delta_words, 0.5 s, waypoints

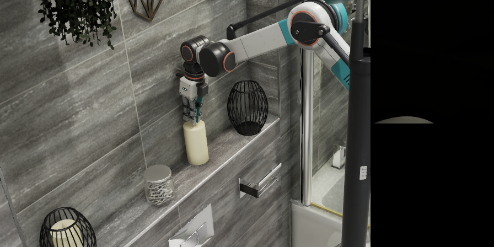R -76 925 1572, -15 98 12, 65 0 76, 6. Camera 1095, -5 52 85, 99 10 0

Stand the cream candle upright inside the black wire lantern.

R right 4 up 60 tipaway 0 close 6
